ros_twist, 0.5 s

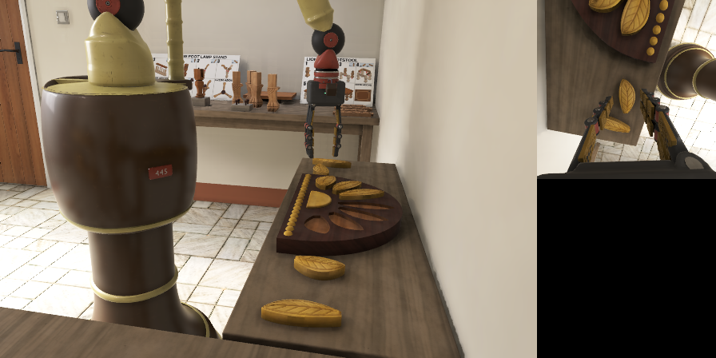R 370 394 835, 1 0 -100, -62 -79 -1, 55. Camera 1071 -456 1103, -70 65 -31, 68 74 2

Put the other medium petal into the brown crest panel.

twist: {linear: {x: -0.013, y: 0.008, z: -0.024}, angular: {x: 0.00, y: 0.00, z: -0.01}}
gripper: {position: 0.055}
